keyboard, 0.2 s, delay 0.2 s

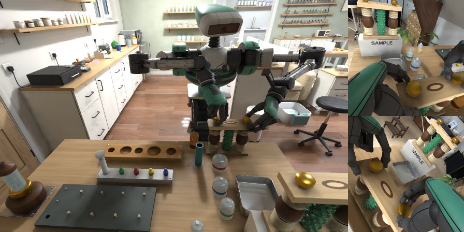R 162 359 573, 0 100 0, 41 0 -91, 21, tips 15 28 124, 24 64 125, 6 64 125, -10 41 58, -21 41 52. L 289 378 567, -70 71 3, 5 0 100, 52, tips 16 -13 125, 24 -80 125, 6 -80 125, -10 -43 56, -22 -42 51. Base. Camera 530, -1 51 86, 100 2 0

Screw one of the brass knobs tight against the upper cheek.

R> f1 e22 x15 L> x15
